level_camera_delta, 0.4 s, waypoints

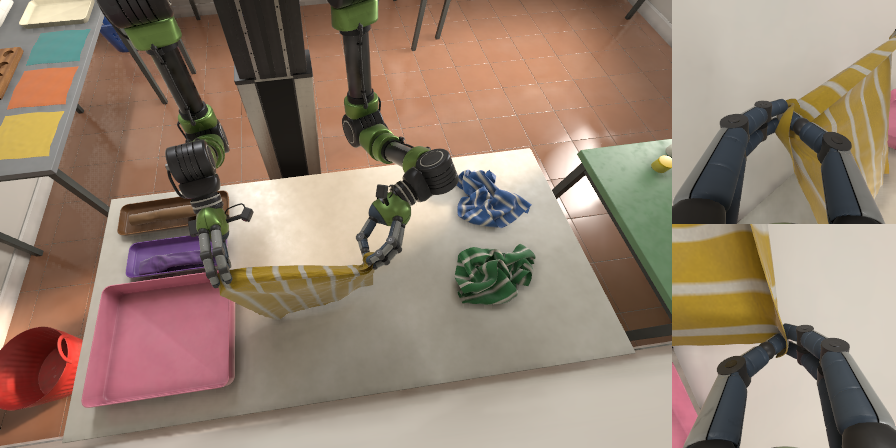R -226 588 177, 29 7 -95, 2 -100 -6, 0, tips 0 -5 145, 12 4 147, -12 5 148. L 62 600 219, -39 3 -92, -82 43 37, 0, tips 0 5 146, 12 -5 148, -12 -8 147. Base. Camera 1057, -1 90 44, 100 1 0

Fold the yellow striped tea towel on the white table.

R505515478500500500501t500518490i500486493m500483491 L503542477507499502500t500483491i500516492m500513494 B500500500
